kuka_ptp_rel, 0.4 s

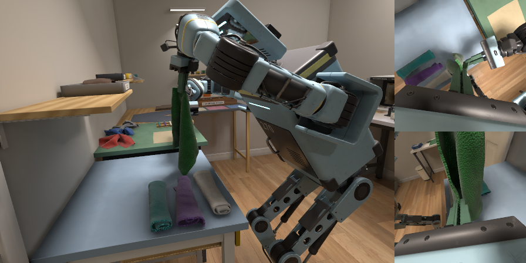R joints 140 66 -106 126 -44 33 -49, 440 -113 960, 10 87 -49, 99 -10 1, 4. L joints 145 10 -71 89 104 -95 -140, 461 -55 1103, 16 -28 -95, -71 -70 8, 3. Torso joints 310. Base. Camera 571 801 1162, -18 -95 -25, -98 20 -5

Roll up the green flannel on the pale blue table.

R: PTP_REL {A1 1.85, A2 0.30, A3 -0.15, A4 -0.41, A5 -1.01, A6 2.87, A7 1.55}
R: GRIP(5.7)
L: PTP_REL {A1 0.12, A2 0.06, A3 -0.38, A4 -0.09, A5 1.15, A6 0.00, A7 13.35}
L: GRIP(0.0)
